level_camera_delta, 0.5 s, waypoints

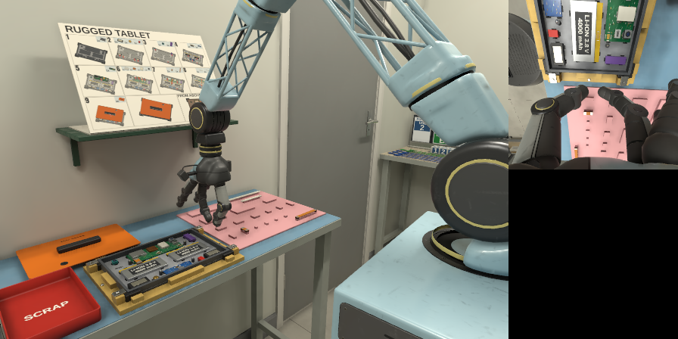R -118 373 904, -1 100 0, -67 0 74, 16, tips 0 -21 176, 30 124 157, 0 19 178, -30 124 157. Base. Camera 461, 0 25 97, 100 0 0

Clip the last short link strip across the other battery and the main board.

R588518569500500500501t500500500i500500500m500500500r500500500 B500500500
